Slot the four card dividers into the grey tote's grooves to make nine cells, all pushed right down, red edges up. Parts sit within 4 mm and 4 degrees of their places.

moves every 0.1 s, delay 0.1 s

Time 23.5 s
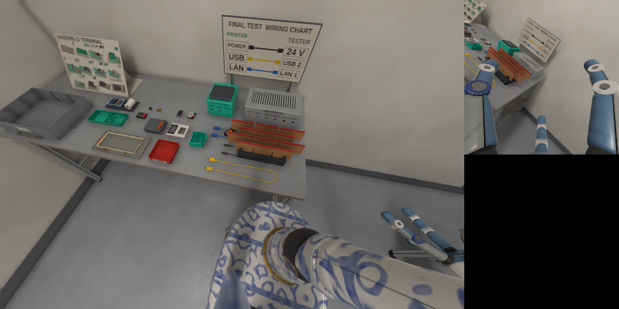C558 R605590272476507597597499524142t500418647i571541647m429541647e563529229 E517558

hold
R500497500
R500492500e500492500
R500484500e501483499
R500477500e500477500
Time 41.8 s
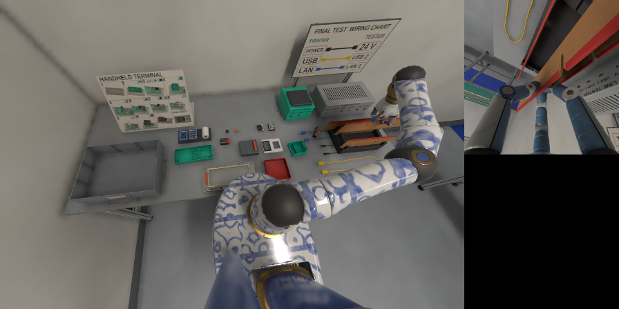C563 R670644371542591505487500599000t500490646i505503645m495503646e614592292 E493563

R474495499500493500500
R460492498500489500500e504493476
R450490497500486501500e503491472
R441489497500483501500e502490473
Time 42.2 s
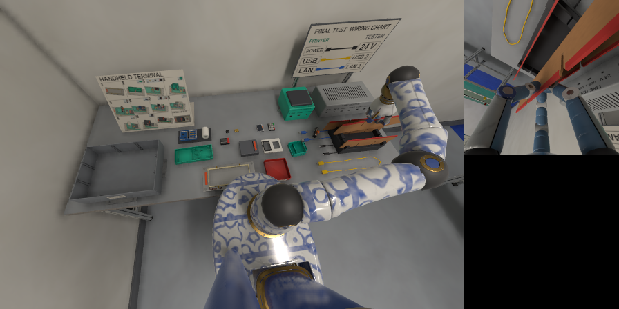C563 R658641370541590510476500597000t500490646i505503645m495503646e615589282 E493563

R436489496500481501500e501491476
R433489496499481501500e500492480
R432489495499480501500e499492485
R431490496499480502500e498491489
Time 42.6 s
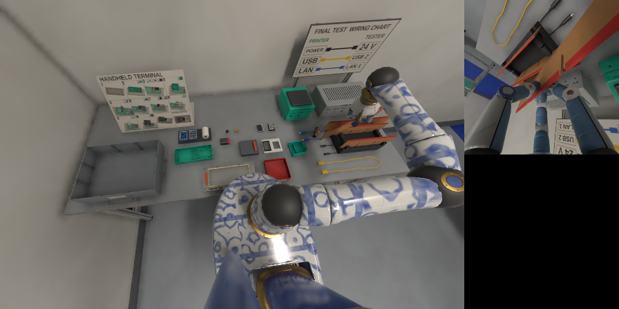C563 R631637369538590521451500587000t500490646i505503645m495503646e615585273 E493563

R433491496500480502500e498492493
R432491496500480502500e498494498
R432491495499480502500e498495503
R432492495499480502500e498495508
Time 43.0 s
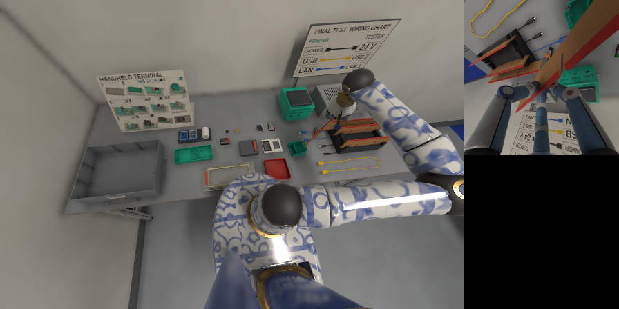C563 R606633367531590530431500572000t500490646i505503645m495503646e614582272 E493563

R432493495499480501500e498494512
R431493495499479501500e497494517
R431494495499479502500e496495521
R432495495499479502500e495494525
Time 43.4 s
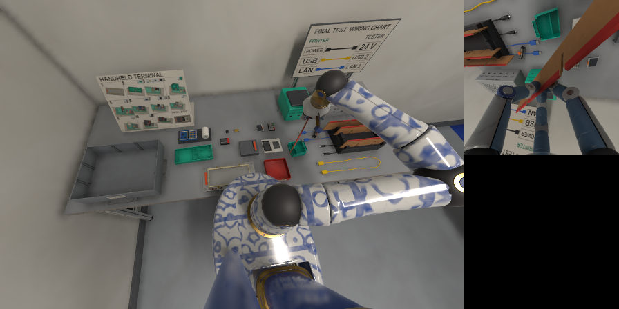C563 R577630365521591536413500550000t500490646i505503645m495503646e613579277 E493563

R431495494500479501500e492493531
R431496494500479501500e489493535
R431497493499478501500e486492538
R431498493499478501500e482492542
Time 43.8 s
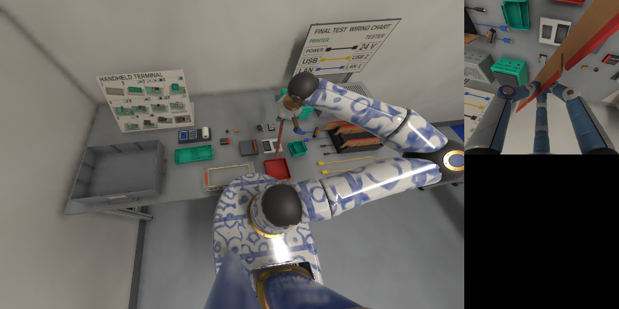C563 R545628362508591541402500519000t500490646i505503645m495503646e607574293 E493563

R432498493499478502500e478492543
R432499493499478502500e474492543
R431500493500478501500e469493545
R431501492500478501500e464494545
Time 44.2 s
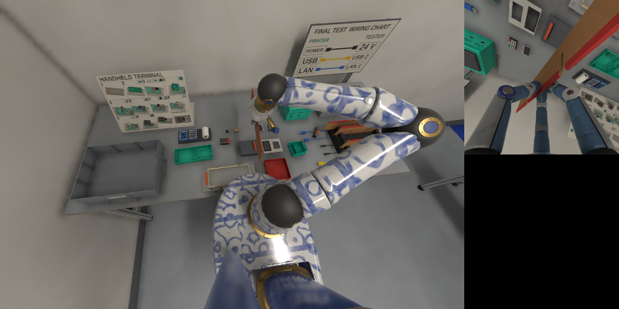C563 R520628359496592540400499492000t500490646i505503645m495503646e600571307 E493563

R430501492499478501500e460495544
R431502491499478501500e456497542
R431503492500478501500e454500539
R432504492500478501500e452502535
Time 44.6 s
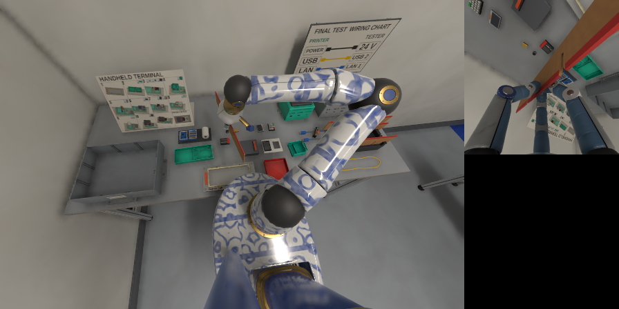C563 R487628355483592535409499458000t500490646i505503645m495503646e577568330 E493563

R432505491500478501500e450505532
R431506491500478501500e447507529
R432507491500478502500e446510525
R432508491500479501500e445512521
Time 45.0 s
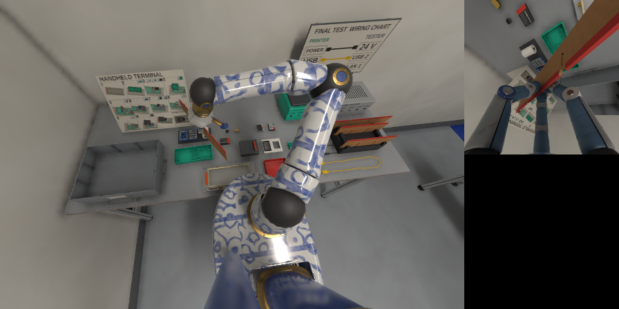C563 R459631351473592528427499432000t500490646i505503645m495503646e554570342 E493563

R432509491500479501500e444515517
R432510491500479501500e443519514
R433510491500479501500e444521510
R432512491500479501500e443522505
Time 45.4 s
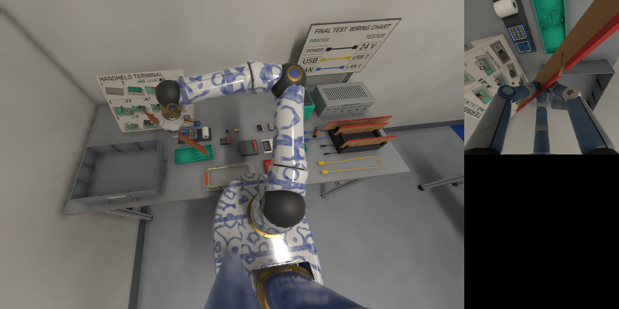C563 R434634347467592519447498415000t500490646i505503645m495503646e536575347 E493563

R433513491500480501500e442522499
R432514491500480501500e441523494
R433515491500480501500e441526489
R435516491500481501500e441524482
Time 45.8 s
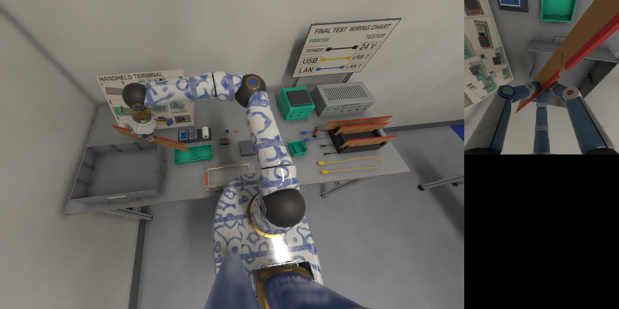C563 R402641343463593506478497403000t500490646i505503645m495503646e504588346 E493563

R438516491501482502500e441522476
R445515491501484502500e447522473
R454513493501487501500
R465511495501490501500
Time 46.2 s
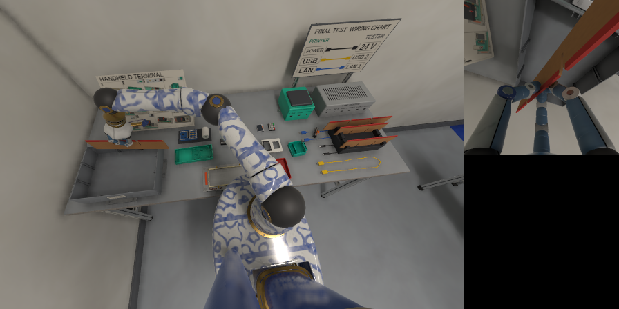C563 R378647339463593495503496400000t500490646i505503645m495503646e481596334 E493563

R474508496501493501500
R486504498501496501500
hold
hold
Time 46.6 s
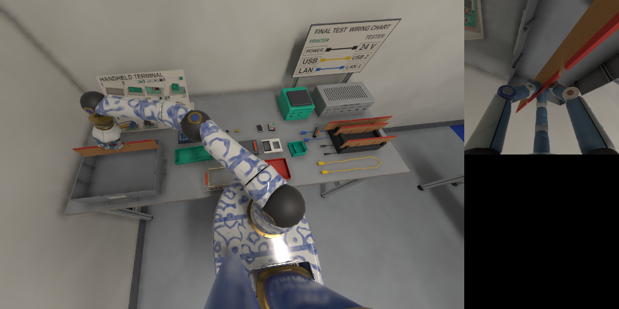C563 R369650337463593492512497401000t500490646i505503645m495503646e473598327 E493563

hold
B500501500
B500506500
B500513500
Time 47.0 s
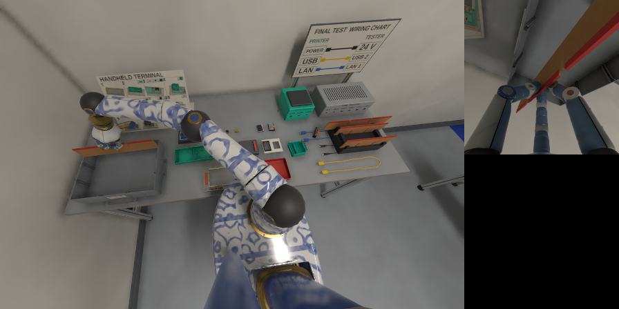C563 R369650337462592493512497401000t500490646i505503645m495503646e472598327 E493563

B500517500
B500514500
hold
hold
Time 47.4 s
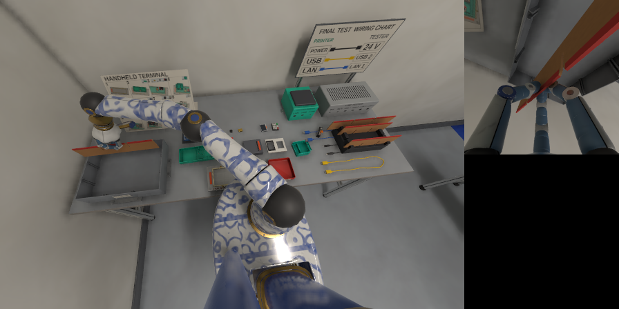C563 R369650337462592493512497401000t500490646i505503645m495503646e473598327 E493563

R501499500
hold
hold
hold
